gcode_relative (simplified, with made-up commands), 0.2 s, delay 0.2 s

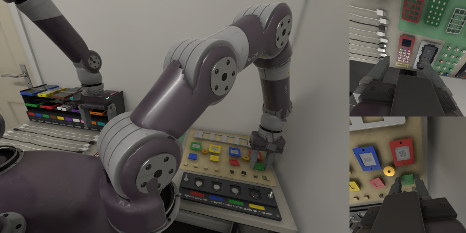R 396 -489 21, 0 0 -100, -1 -100 0, 38. L 332 92 144, 0 0 -100, 0 -100 0, 94. Base. Camera -128 -286 438, 88 19 -44, 22 -98 1

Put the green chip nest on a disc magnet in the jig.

T1 G91 G1 X0.5 Y0.2 Z-0.5 A0.1 B0.1 C0.0 S28.0
